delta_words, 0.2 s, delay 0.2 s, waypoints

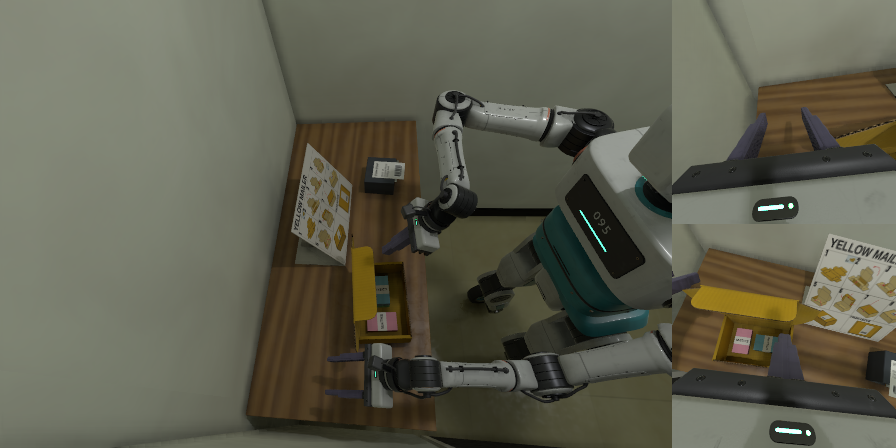R 52 825 387, -54 84 -1, -1 1 100, 0. L -107 912 86, -81 59 5, 6 -1 100, 64. Base. Camera 1061, -9 86 50, 99 11 0

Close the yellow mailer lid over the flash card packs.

R left 12 down 29 away 85 cw 1 tipleft 11 open 40 L right 0 tipaway 0 B501500500
